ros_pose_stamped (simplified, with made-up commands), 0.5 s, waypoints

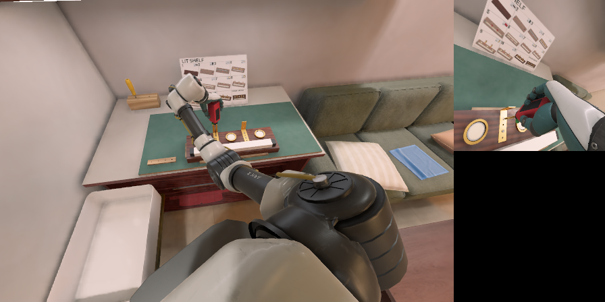R 583 -368 207, -10 -9 -99, 50 -86 2, 27, tips 17 28 123, 23 64 124, 1 76 126, -13 73 122, -28 72 109. Base. Head -38 52. Camera 55 -50 711, 48 -38 -79, -61 -79 0
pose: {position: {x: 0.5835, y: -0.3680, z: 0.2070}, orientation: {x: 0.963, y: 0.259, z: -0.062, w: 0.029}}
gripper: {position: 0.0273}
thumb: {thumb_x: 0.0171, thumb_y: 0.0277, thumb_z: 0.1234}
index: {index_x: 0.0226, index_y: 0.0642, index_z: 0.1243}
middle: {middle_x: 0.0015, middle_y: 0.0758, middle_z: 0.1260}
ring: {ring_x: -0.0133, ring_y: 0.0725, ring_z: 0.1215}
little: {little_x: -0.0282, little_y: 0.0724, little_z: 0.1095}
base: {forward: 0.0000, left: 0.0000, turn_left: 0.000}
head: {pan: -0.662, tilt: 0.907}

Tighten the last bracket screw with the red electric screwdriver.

pose: {position: {x: 0.5805, y: -0.3673, z: 0.1932}, orientation: {x: 0.965, y: 0.251, z: -0.071, w: 0.023}}
gripper: {position: 0.0122}
thumb: {thumb_x: 0.0142, thumb_y: 0.0642, thumb_z: 0.1063}
index: {index_x: 0.0206, index_y: 0.0483, index_z: 0.1183}
middle: {middle_x: 0.0045, middle_y: 0.0582, middle_z: 0.1199}
ring: {ring_x: -0.0120, ring_y: 0.0655, ring_z: 0.1204}
little: {little_x: -0.0272, little_y: 0.0706, little_z: 0.1095}
base: {forward: -0.0001, left: 0.0001, turn_left: 0.000}
head: {pan: -0.660, tilt: 0.907}
